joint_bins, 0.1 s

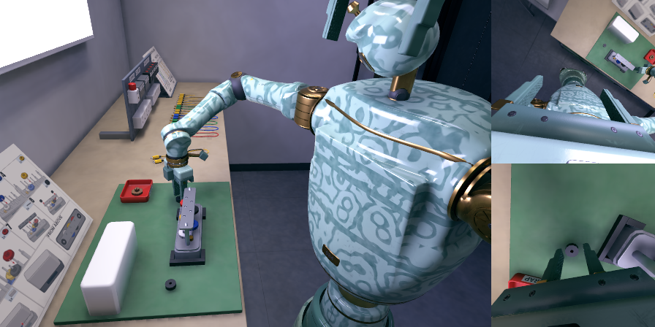R joints 99 80 -114 105 -119 80 -9, 397 -454 40, 0 0 -100, -21 98 0, 38. L joints 170 23 -102 82 -91 144 -173, 298 107 594, 17 0 -99, 0 -100 0, 110. Torso joints 330. Base. Camera 594 389 631, -40 -78 -48, -90 44 4

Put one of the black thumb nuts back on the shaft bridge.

126 127 128 128 127 126 137 88 128 128 128 128 128 128 128 255 128 128 128 128
